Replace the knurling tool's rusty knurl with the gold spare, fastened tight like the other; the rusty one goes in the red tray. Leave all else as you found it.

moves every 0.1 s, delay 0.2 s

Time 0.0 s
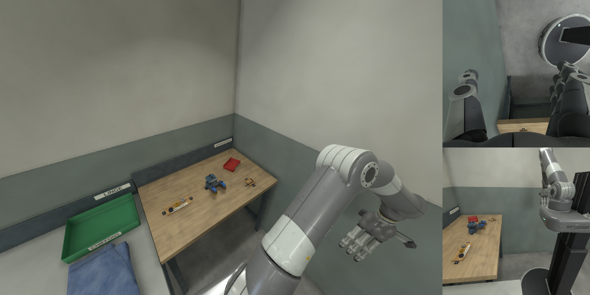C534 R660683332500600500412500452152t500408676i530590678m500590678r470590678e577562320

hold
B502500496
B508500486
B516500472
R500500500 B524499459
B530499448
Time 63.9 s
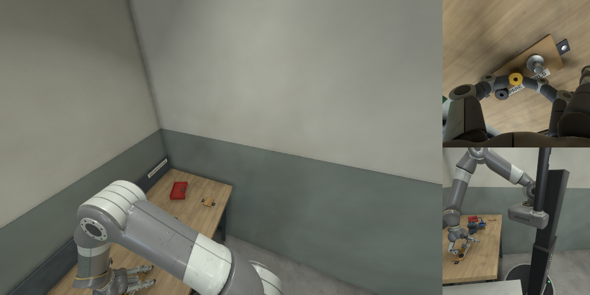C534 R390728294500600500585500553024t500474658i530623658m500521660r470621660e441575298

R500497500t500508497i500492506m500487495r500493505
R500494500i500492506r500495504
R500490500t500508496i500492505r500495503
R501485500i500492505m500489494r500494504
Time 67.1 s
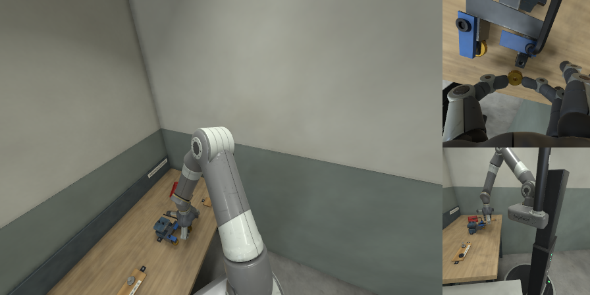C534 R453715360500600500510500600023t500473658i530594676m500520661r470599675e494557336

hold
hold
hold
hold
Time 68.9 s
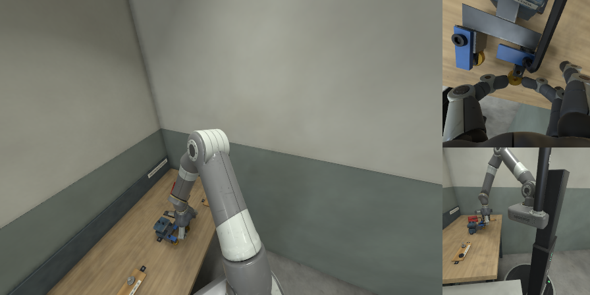C534 R450716361500600500510500599023t500473658i530594676m500520661r470599675e490560338

R492500502
R492500503
R493500503
R496500501
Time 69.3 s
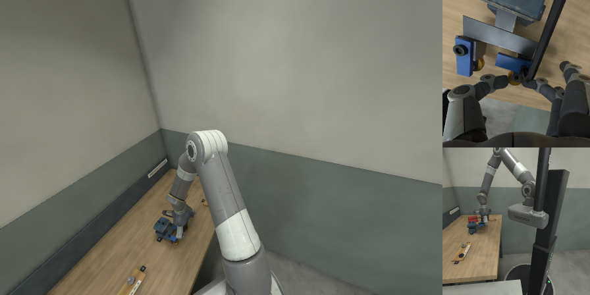C534 R446716362500600500510500599023t500473658i530594676m500520661r470599675e489561338

R498500501
hold
hold
hold
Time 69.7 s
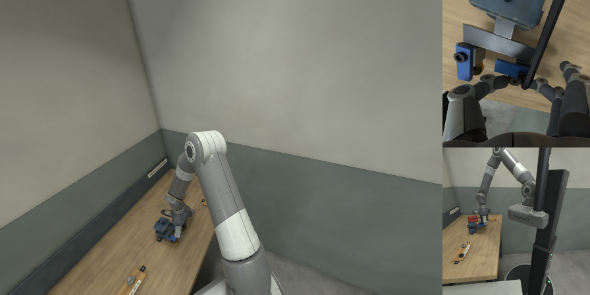C534 R445716363500600500510500600023t500473658i530594676m500520661r470599675e488562338

R500500500t500503499m500496498
Rt500501500m500499500
Rt500498500m500502500
Rt500497500m500503500
Rt500495500m500505500
Ri500514493m500507500r500512493
Rt500498500i500517491r500516490
Ri500517490r500516490
Ri500516489r500513490
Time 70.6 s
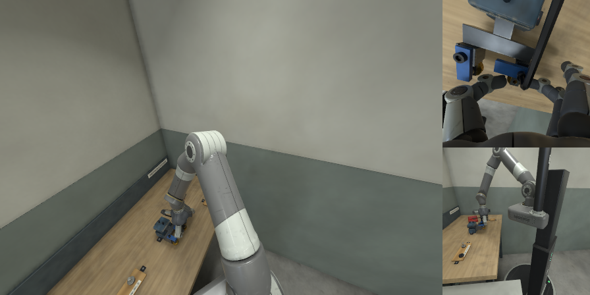C534 R445716363500600500510500599034t500469658i530605672m500527661r470607670e488562338

Ri500514489r500511491
R500498500i500511491r500505495
R500496500
R500491500t500501499r500505496e509496500
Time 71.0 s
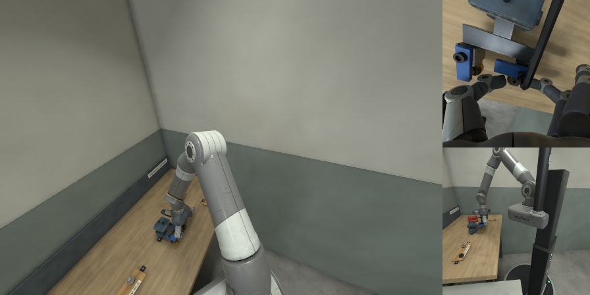C534 R445716363500600500510500600036t500469658i530620661m500528661r470618663e488562338

R500483500m500500499e513491497
R499473498r500505496e513484489
R495464494r500505496e513478482
R488465485499500500500i500501500e507480479
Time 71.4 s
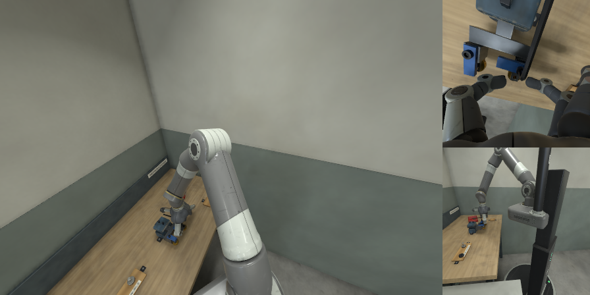C534 R444708363500600501510499599035t500470658i530624657m500528660r470621660e493557336

R477474475e495486480
R468485467r500503497e485492483
R464493462500501500500e479496485
R464498461500501500500e477500486
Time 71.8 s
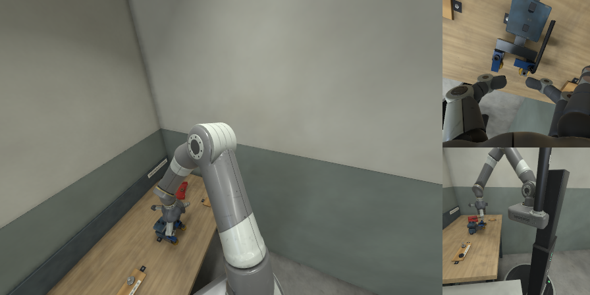C534 R435697353500600500510500599035t500470657i530625657m500528660r470623659e491550327

R465500461e476503487
R465502462500501500500e475505488
R464505462
R464508461499501500500
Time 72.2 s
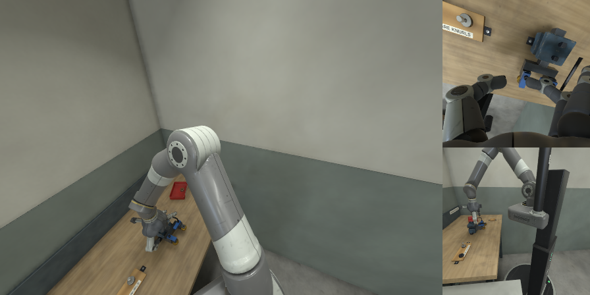C534 R419696335500600501512499599035t500470657i530625657m500528660r470622659e481551321

R465510462
R466513464
R467516464500501501500
R470521467
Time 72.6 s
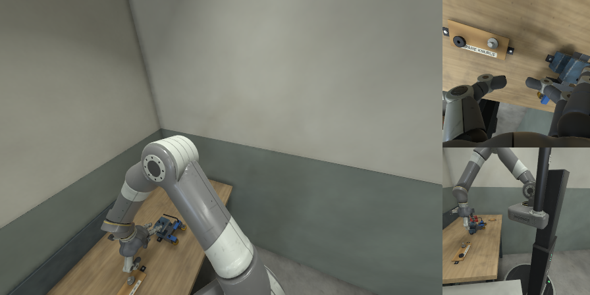C534 R404701318501600500513500599035t500470657i530625657m500528660r470622659e467556315

R476527473
R484529483
R493526493e483518501
R499517498e491511503
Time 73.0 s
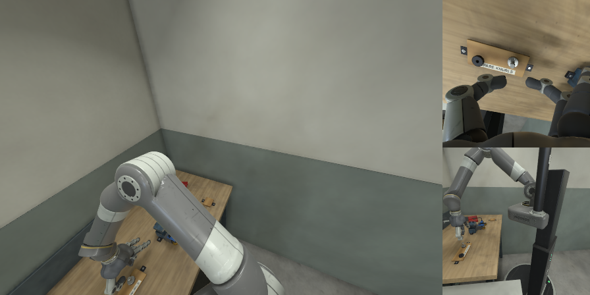C534 R394710307500600500514500599035t500470657i530625657m500528660r470622659e457563311

R500507500e497504501
Re500501500
hold
hold
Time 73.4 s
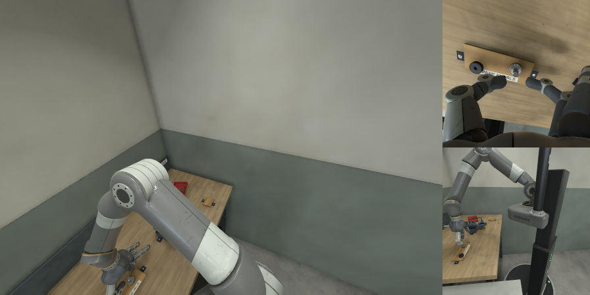C534 R393717306500600500514500599035t500470657i530625657m500528660r470622659e451569311

hold
R501505501t500504500m500496500r500502498
R501510501t500505500m500495500
R500510500
R500509500t500503500m500497500r500503497
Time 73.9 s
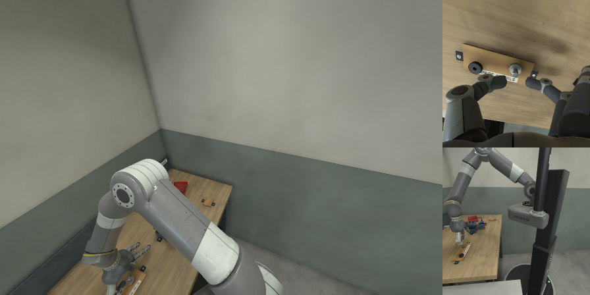C534 R393719306500600500514500599030t500472658i530625657m500526660r470622660e451570312

R500507500t500499500i500499501m500498499r500503497
R500504500t500503498i500496503m500493497r500500499
Rt500499500i500499500m500499500r500504497
Rt500503499i500498501m500494499r500502498
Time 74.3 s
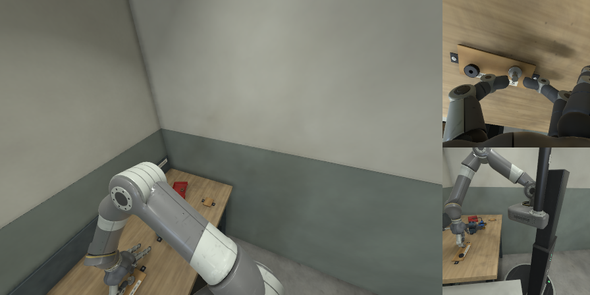C534 R393722306500600500514500599024t500474657i530624658m500522659r470620661e449572312

Rt500501501i500503497m500503502r500506495
hold
Rt500503501m500498502
Rt500505501m500496501
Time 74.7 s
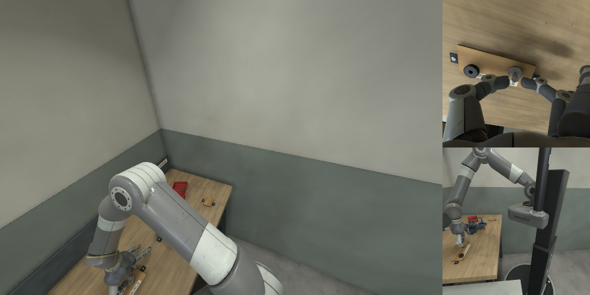C534 R393722306500600500514500599021t500476657i530623657m500520659r470622659e449572312

Rt500505500m500495500
Rt500505500m500494500
Rt500504500m500495500
Rm500495500
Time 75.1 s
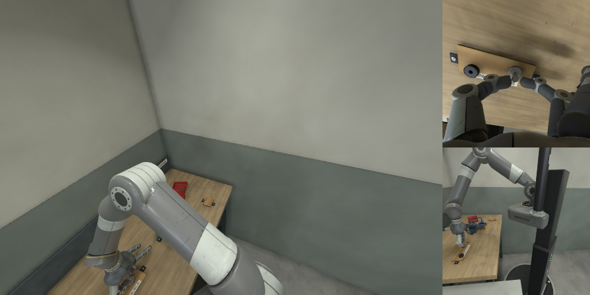C534 R393722306500600500514500599013t500480658i530624657m500517660r470624657e449572312

Rt500504500m500495500
Rt500504500m500495500
Rt500501498m500497498
Rt500504496i500497503m500492494r500497502
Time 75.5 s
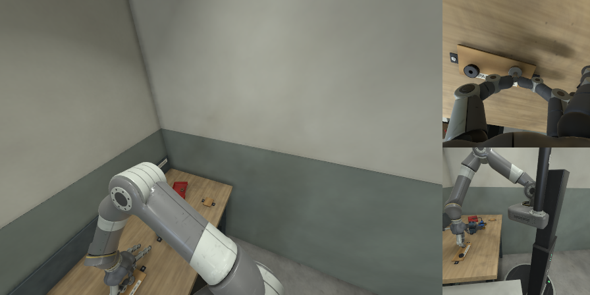C534 R393722306500600500514500599006t500483659i530624657m500512661r470624657e449572312

Rt500507494i500495505m500487491r500493506
Rt500508495i500493506m500487492r500492507
Rt500509495i500492506m500486492r500492506
R501498500i500492506r500492506
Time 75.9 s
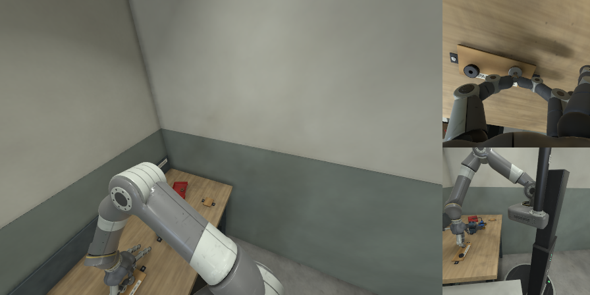C534 R393722306500600500514500599006t500482658i530620661m500512660r470619662e449572312

R500496500i500492506r500492506
R500491500i500492505r500492505
R500487500i500492505r500492505
R501483501i500492505r500496502
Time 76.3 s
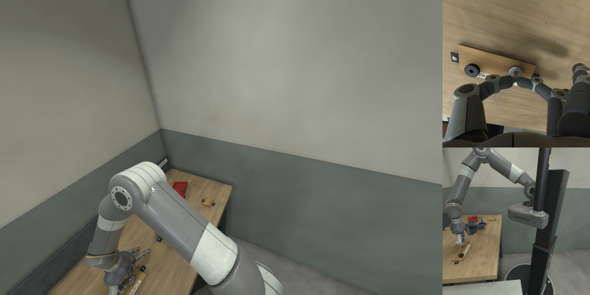C534 R393720306500600500514500599006t500482658i530611668m500512660r470610669e450570311

R502479502500501499500i500492505r500495503
R508473509i500492505r500495503
R516468516500502500500i500493504r500495503
R524470525500503500500e531477510
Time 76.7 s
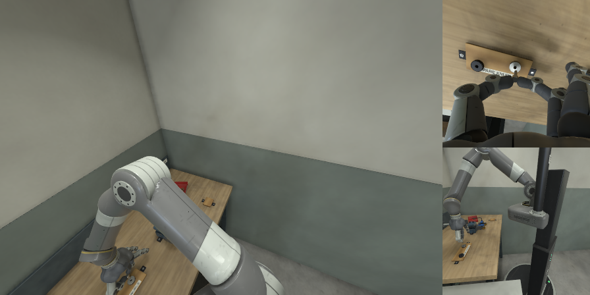C534 R393712307500600500515500599006t500482658i530602673m500512660r470604672e453566311

R529475531500503500500
R531480534499504500500
R532482535500504499500
R534485535500504499500
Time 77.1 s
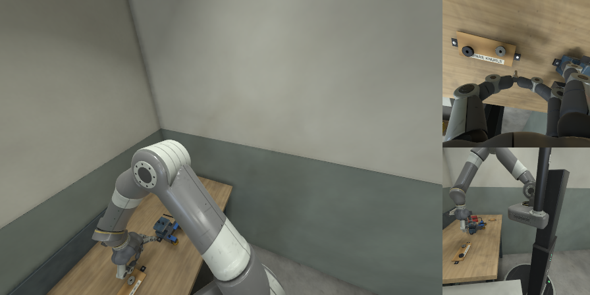C534 R406699320499600500520500598006t500482658i530597676m500512660r470600674e470554315

R534487536500504499500
R534489537500504499500
R534490537500504500500
R535493537500504500500e527495511
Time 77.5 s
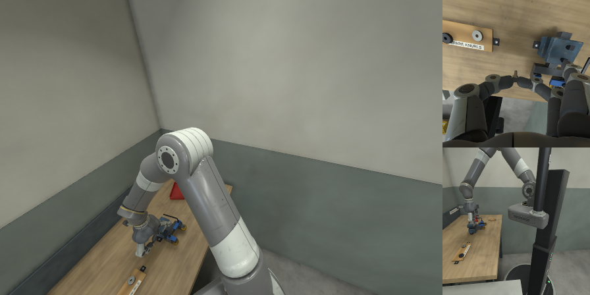C534 R421693337500600500526500597006t500482658i530597676m500512660r470600674e482548318

R535496538500504499500
R535500538500504499500
R533504535500504500500
R526513528500503500500
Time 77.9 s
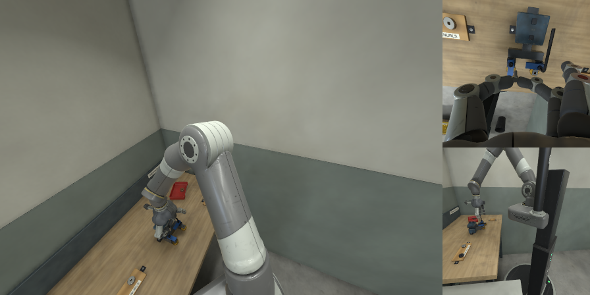C534 R434691351500600500531500595006t500482658i530597676m500512660r470600674e491547322

R519523520500502500500
R509525511
R503521504501501499500
R500512500
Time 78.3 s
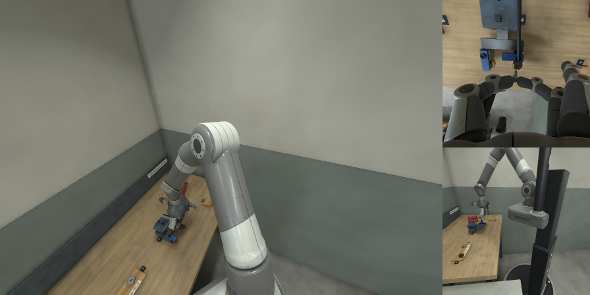C534 R445700363500600499535501594006t500482658i530597676m500512660r470600674e495551330

R500505499
hold
hold
hold
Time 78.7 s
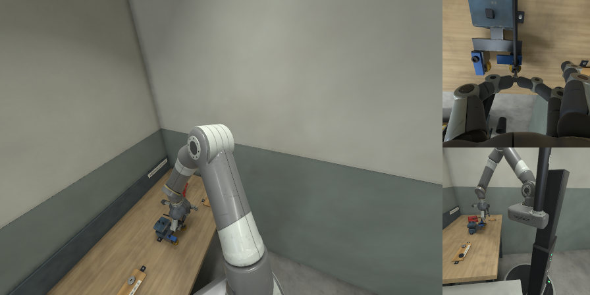C534 R445703363501600500535500594006t500482658i530597676m500511660r470600674e493553331

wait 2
R500501500499500501500
R499503501496500502500
R499505501495500502500
R500506501
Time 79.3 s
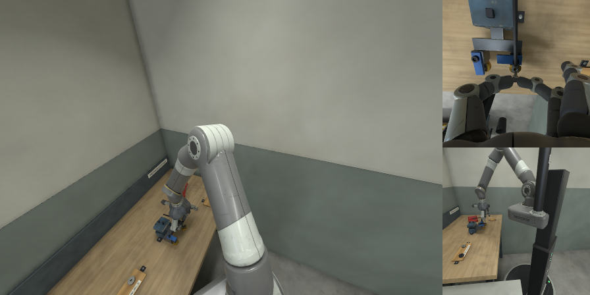C534 R445703363500600500535500594006t500482658i530597676m500511660r470600674e493553332

R500505500
R500505499
R500505500
R500505500
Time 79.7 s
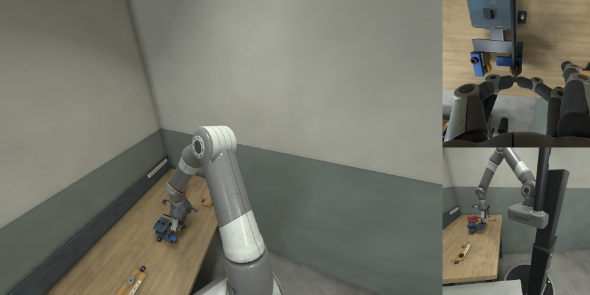C534 R445706363498600495535505593006t500482659i530597676m500511660r470600674e494556336

R500505500
R500505499
R500505500
R500506500
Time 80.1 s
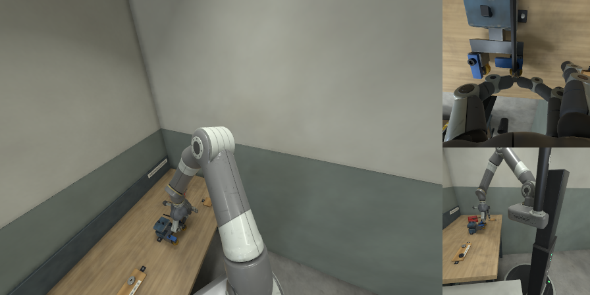C534 R445708363498600495535505593006t500482659i530597676m500511660r470600674e493558337

R500506500
R500505500
R500504500
R500503500
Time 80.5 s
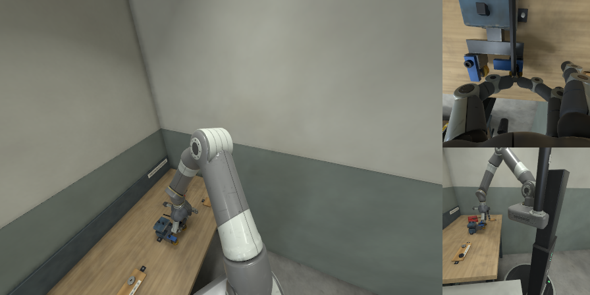C534 R445711363498600495535505593006t500482659i530597676m500511660r470600674e492559338

hold
hold
hold
Rt500505497m500493496
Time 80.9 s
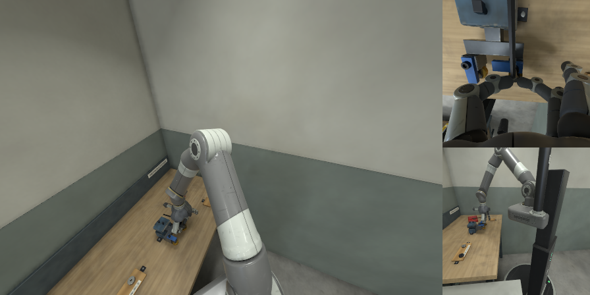C534 R445712363498600495535505593006t500482659i530597676m500511660r470600674e492560338

Rt500499500m500499500
Rt500498500m500501500
Rt500497500m500503500
Rt500496500m500505500
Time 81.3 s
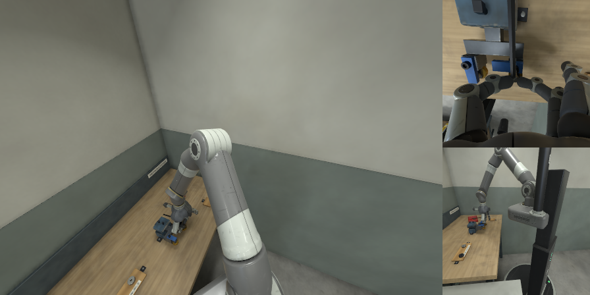C534 R445712363498600495535505593006t500482658i530597676m500511660r470600674e492560338

Rt500491500i500513492m500512500r500512493
Rt500493500i500517490r500514491
Ri500516490r500513491
Ri500516489r500506495
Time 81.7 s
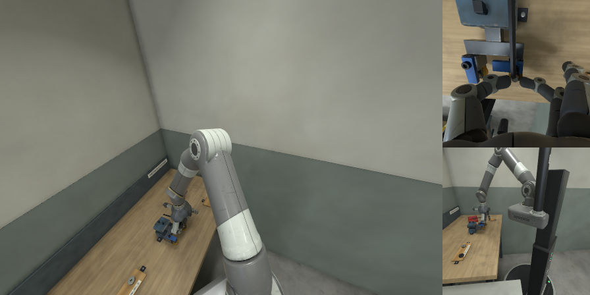C534 R445712363498600495535505593022t500475659i530606671m500521660r470610669e492560338

Ri500512491r500514488
Rt500500499i500509492r500515488
hold
R500499500t500501500r500508493
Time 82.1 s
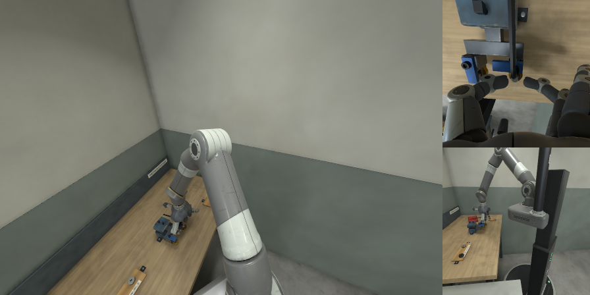C534 R445712363498600495535505593027t500473658i530622659m500524660r470617664e492560338

R500497500
R500492500i500501499
R500487499500502500500e508492495
R499484499500509500500
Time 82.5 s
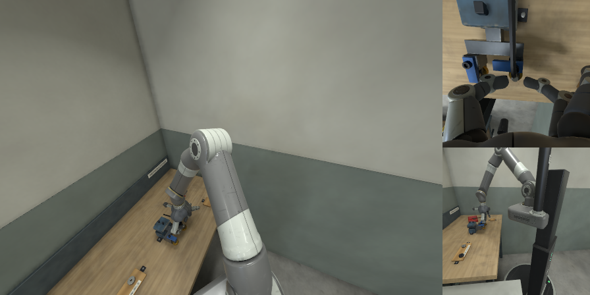C534 R445710363498600495535505593027t500474658i530624657m500524660r470624657e492559337

R497486498500519499500
R493489496500527498500
R492494495500532498500
R492497496501534498500
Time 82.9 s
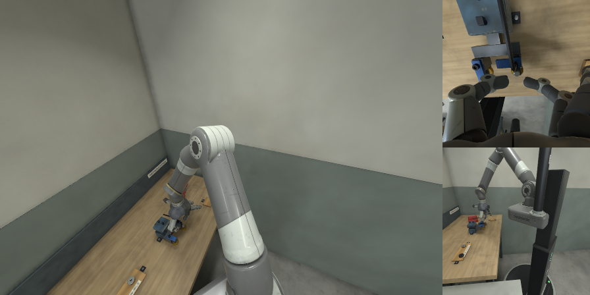C534 R443704362498600496559504581027t500474658i530624657m500524660r470624657e492554332

R493498496501535499500
R492498496501535499500
R492497496501534499500e487497488
R492497495501534499500e487498488
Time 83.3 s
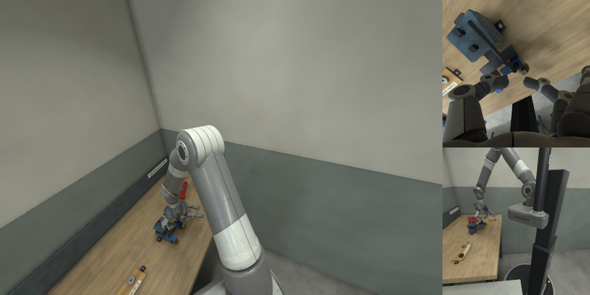C534 R440703360499600498592502539027t500474658i530624657m500524660r470624657e484553326

R493498495501535499500
R493501496501533499500
R494505496501530499500
R496511497500522499500
